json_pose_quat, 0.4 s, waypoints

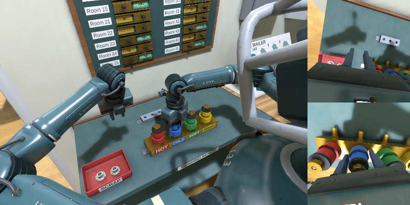R 422 8 66, -1 1 -100, 39 -92 -1, 61. L 499 212 162, 37 2 -93, 6 -100 0, 29. Base. Camera 7 243 552, 76 -28 -59, -39 -92 -7
{"right": {"position": [0.422, 0.008, 0.066], "rotation": [0.005, -0.980, -0.197, 0.005], "gripper": 0.061}, "left": {"position": [0.499, 0.212, 0.162], "rotation": [0.005, -0.981, -0.030, -0.191], "gripper": 0.029}, "base": [0.000, 0.000, 0.000]}

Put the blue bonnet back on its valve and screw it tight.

{"right": {"rotation": [0.005, -0.981, -0.192, 0.005], "gripper": 0.045}, "left": {"position": [0.500, 0.212, 0.162]}}
